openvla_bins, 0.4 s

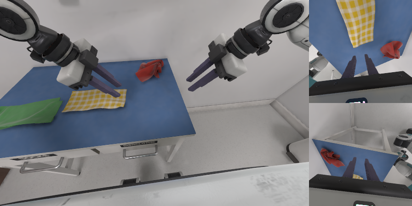R 147 -77 419, -40 39 83, 3 91 -41, 34. L -144 -52 399, 39 37 84, -3 -91 42, 34. Base. Head -7 52. Camera 1149, 0 -62 -78

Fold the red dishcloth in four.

124 125 131 128 129 137 68 133 120 137 124 128 120 68 128 128 128 128 128
